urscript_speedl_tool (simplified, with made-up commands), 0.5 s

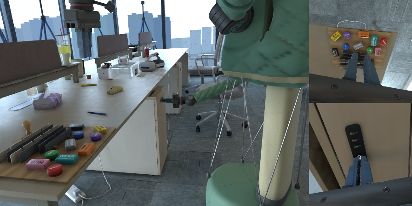R 46 535 1799, -98 0 21, 0 100 0, 4. L -212 54 723, -8 100 3, -34 1 -94, 14. Base. Camera 1140, -2 29 96, 100 5 0

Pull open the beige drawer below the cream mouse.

right: speedl(in_tool([0.001, -0.001, -0.155, 0.00, 0.00, 0.00]), a=5)
right: rq_move(255)
left: speedl(in_tool([-0.093, 0.013, 0.119, 0.05, 0.04, 0.63]), a=5)
left: rq_move(223)
set_base([0.000, 0.000, 0.000])
